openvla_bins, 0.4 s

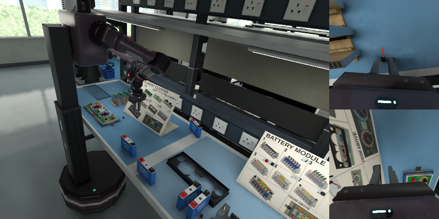R -196 2 1328, -9 87 48, -74 26 -62, 23. L -313 -178 1820, -9 87 48, -47 -46 76, 23. Base. Camera 764, 9 -87 -48

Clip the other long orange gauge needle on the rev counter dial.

128 128 128 128 128 128 53 128 130 129 129 130 128 52 128 128 128
